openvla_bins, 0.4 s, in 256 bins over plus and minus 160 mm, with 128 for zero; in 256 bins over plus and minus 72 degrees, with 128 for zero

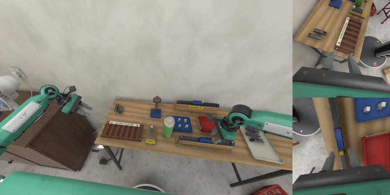R 379 223 596, -8 72 69, 12 -68 72, 38. L -350 85 650, 64 52 56, 6 69 -72, 38. Base. Camera 680, 0 -72 -70

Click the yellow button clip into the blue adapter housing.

158 88 84 128 128 128 88 128 128 128 128 128 128 88 128 128 128
